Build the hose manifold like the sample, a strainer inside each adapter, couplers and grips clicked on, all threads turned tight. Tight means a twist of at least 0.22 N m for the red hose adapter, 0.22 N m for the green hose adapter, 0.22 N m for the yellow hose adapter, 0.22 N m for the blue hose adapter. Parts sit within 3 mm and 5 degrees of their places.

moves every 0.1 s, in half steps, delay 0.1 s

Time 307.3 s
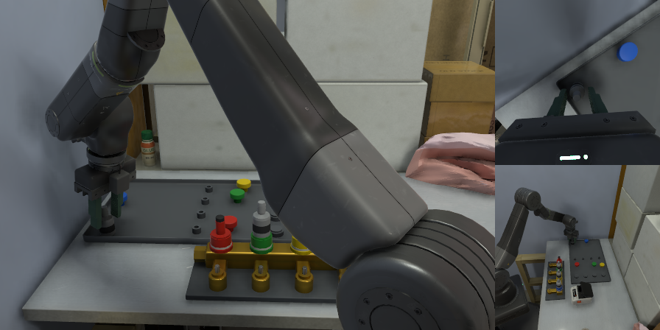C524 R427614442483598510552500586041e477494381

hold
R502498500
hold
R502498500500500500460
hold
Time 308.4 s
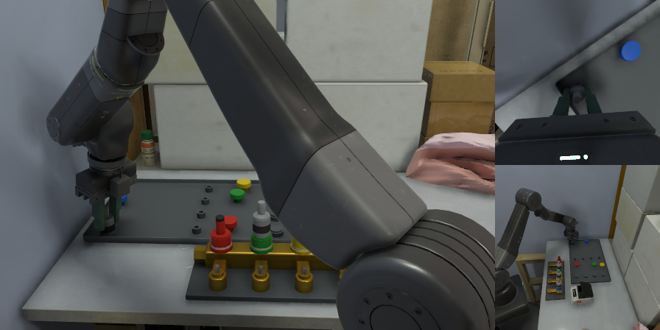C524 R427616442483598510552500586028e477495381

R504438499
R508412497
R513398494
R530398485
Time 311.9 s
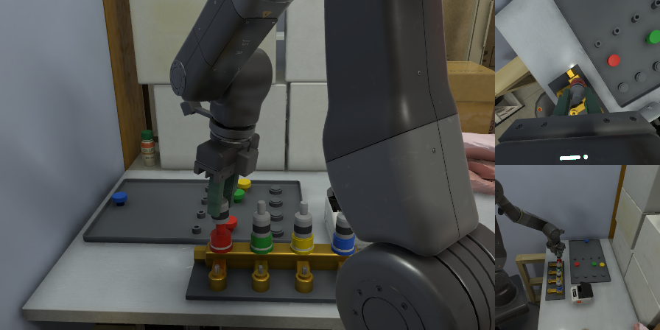C524 R487592413483598510553500585027e519463352

hold
hold
R502506498
R502502498
hold
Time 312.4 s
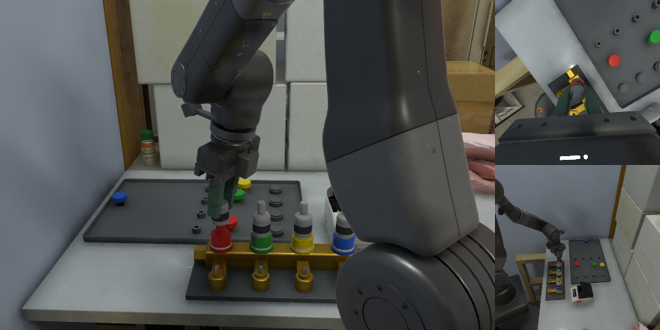C524 R487592413483598511553500585027e519463353

R500502498
hold
R500498498
hold
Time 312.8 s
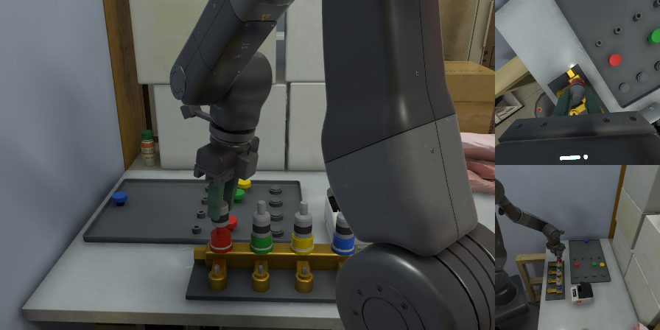C524 R487593413483598510553500585027e518463353

hold
R500500500
R502502500
R502504500
R502504500
hold
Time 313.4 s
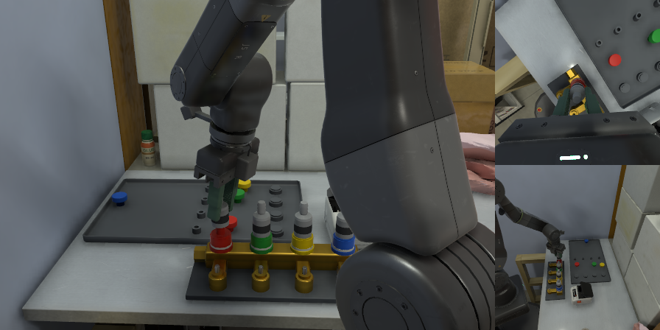C524 R487593413483598510553500585027e518463353

hold
hold
R500508500
R500514500
R500516500
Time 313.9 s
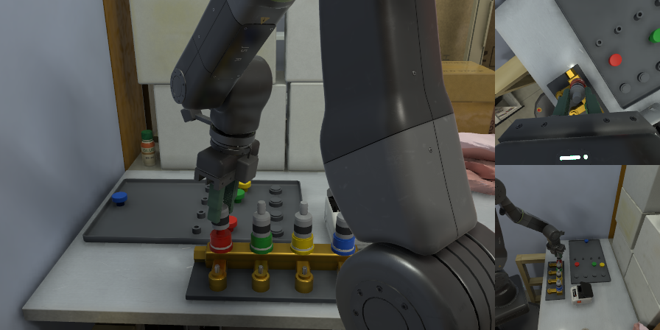C524 R487595413483598510553500585027e518464354

R502516500
R502516498
R500514500
R498518500
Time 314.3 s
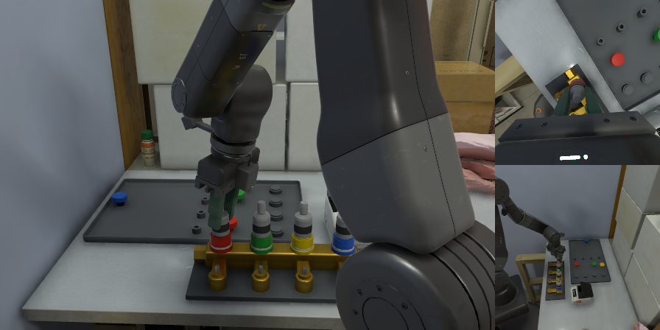C524 R487598413483598511552500585027e516465357

R498526500
R498532500
R498536500
hold
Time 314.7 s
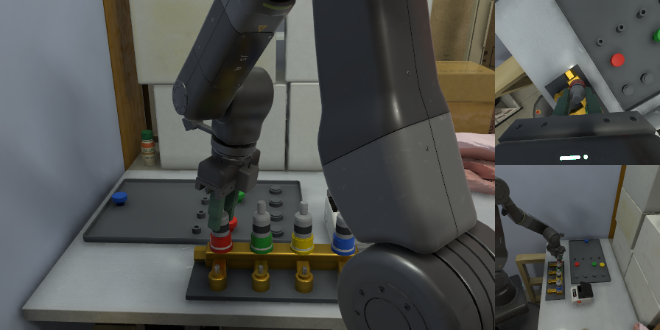C524 R487598413482598512553499585028e515465357

R498534500
hold
R498530500
R500520500
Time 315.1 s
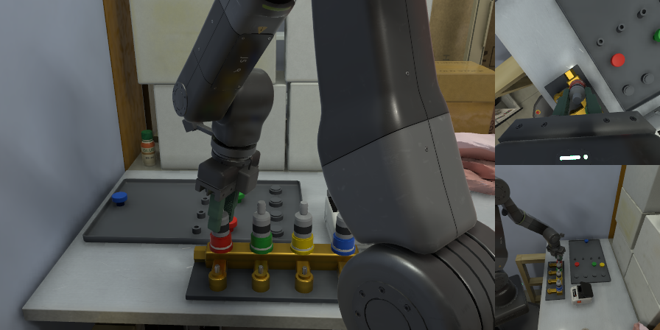C524 R487599413482598511553500585028e515465358

R500510500
R500502500498500498500
R502496500
hold
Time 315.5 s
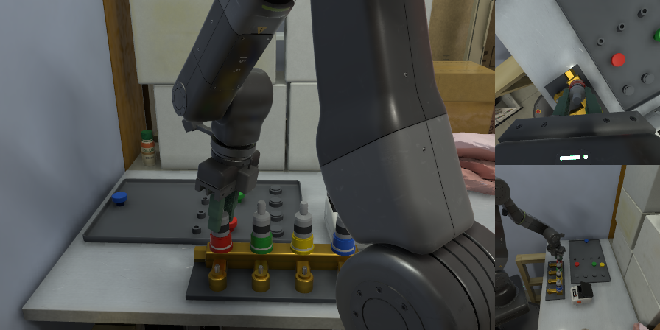C524 R487599413483598511553500585027e515465357

hold
R500494500498500500516
hold
hold
R502496498
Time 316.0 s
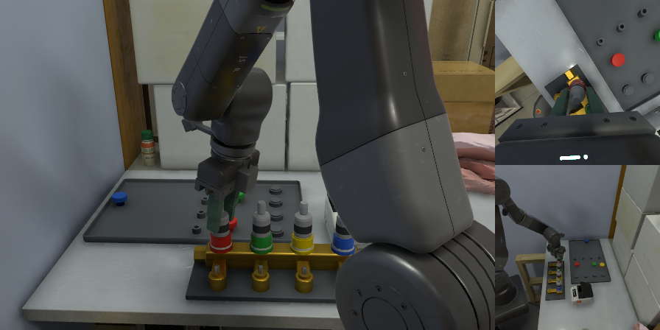C524 R486598413483598511552500585043e515465357

R502496498
R502474498
R500446500500502500500
R503424508500506498500
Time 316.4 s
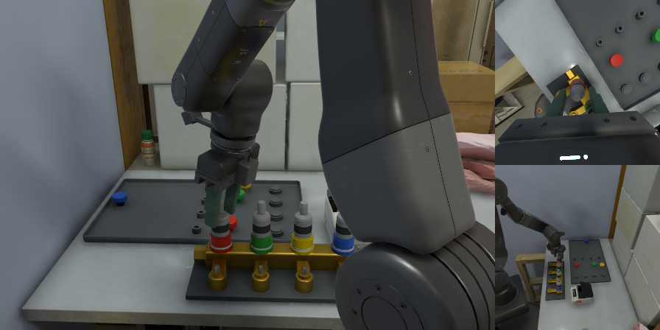C524 R487594413483598510553501585043e517464355

R504418522497512496500
R506438546497516494500
R506466570497520494500
R507496588495522495500
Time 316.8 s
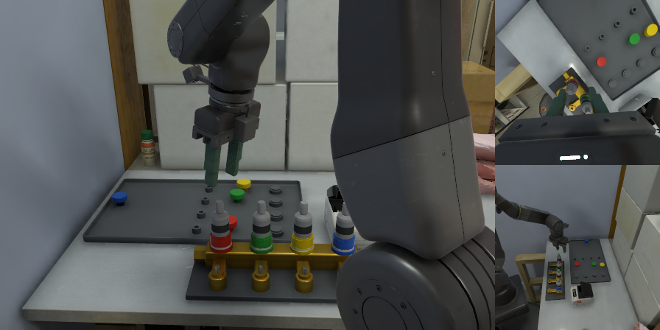C524 R487579420487599510561500579043e523461348

R508516596495522495500
R509526600495522495500
R509526598495524495500
R508526596495524495500
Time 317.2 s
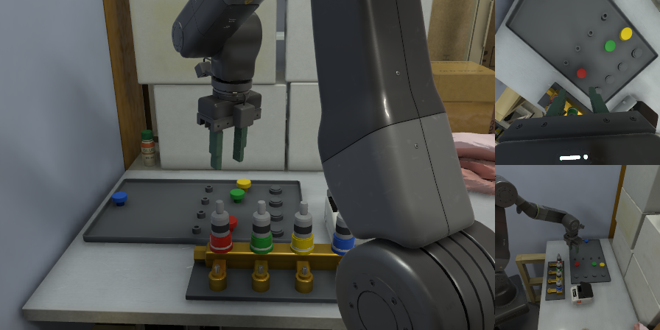C524 R489582442492599507574501568043e517467364

R508528594495522495500
R510534592495522495500
R509540590495524495500
R508550580495524497500
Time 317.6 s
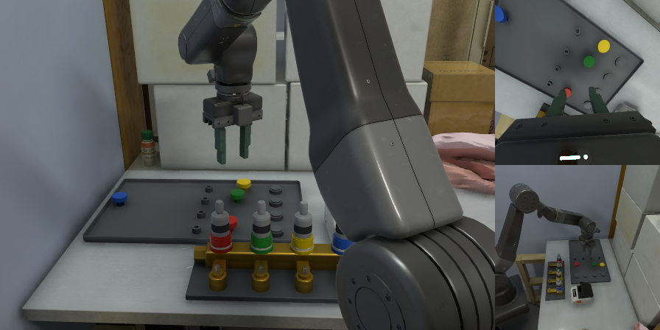C524 R491590463497600503584501554043e511478383

R505558566495520497500
R503556540498514498500
R503546516500510498500
R502522502500506500500
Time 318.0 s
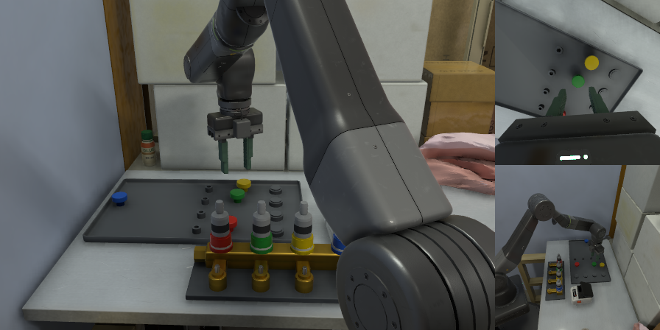C524 R492602475500600500591500541043e507491399

R500506498
hold
hold
hold
hold
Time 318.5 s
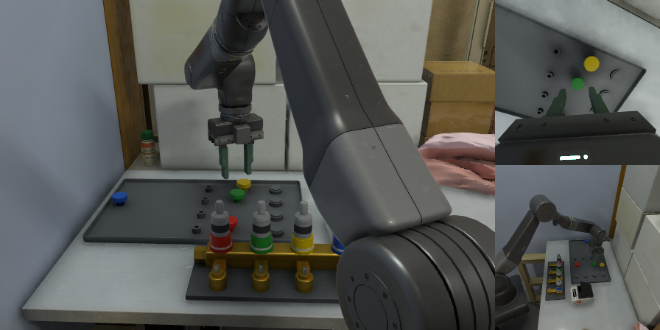C524 R492604475500600500592500540043e507492400

hold
R502496498
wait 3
R500520498
R500542498
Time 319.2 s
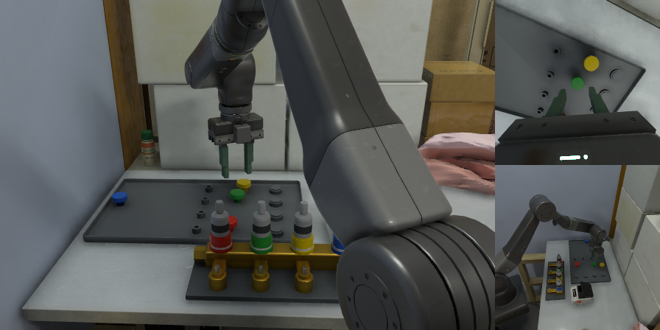C524 R492604475500600500592500540043e507492400

R500550498
R502546498
R502538498
R502524498
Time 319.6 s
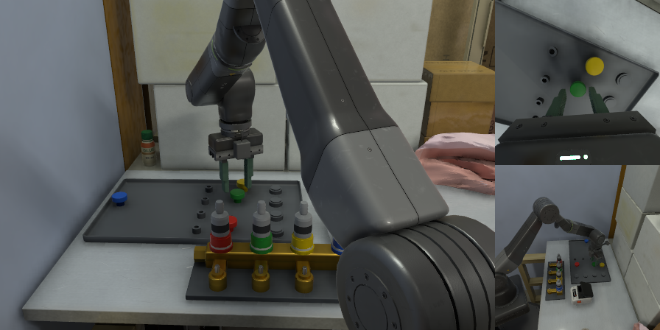C524 R492614475500600500592500540043e505497404

R500510498
hold
hold
R502498500
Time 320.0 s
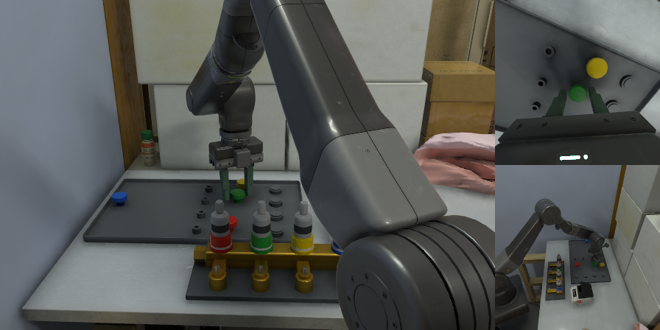C524 R492617475500600500592500540043e505498405

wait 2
R500500498500500500460
R500500498500500500460
R500498498500500500460
hold
R502498498500500500463
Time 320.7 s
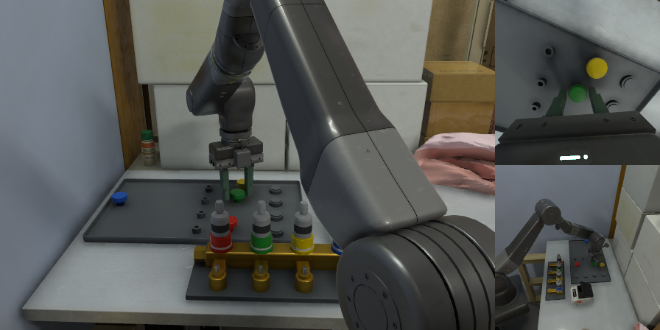C524 R492617475500600500592500540037e505499405

hold
R500482500
R500454500
R501424496
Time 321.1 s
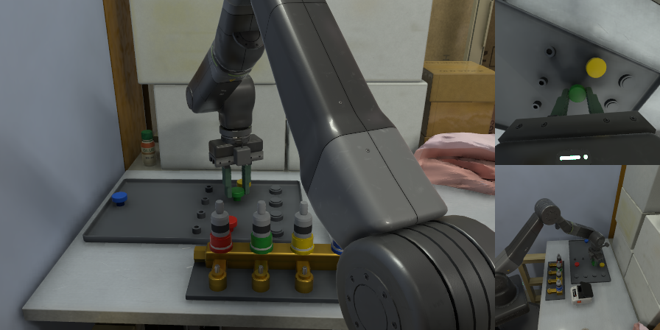C524 R492615475500600500592500540032e505498405

R505404491500502500500
R513398480500506500500
R522404462500510500500
R535422441500512500500
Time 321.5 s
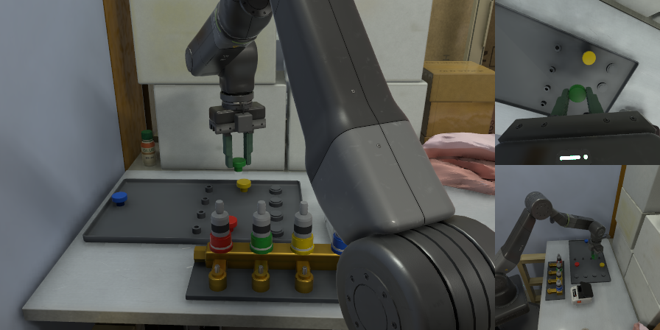C524 R494594472500600500593500537032e509488396

R546448423500512500500
R552470412498510500500
R553480406498510498500
R553484406500512498500
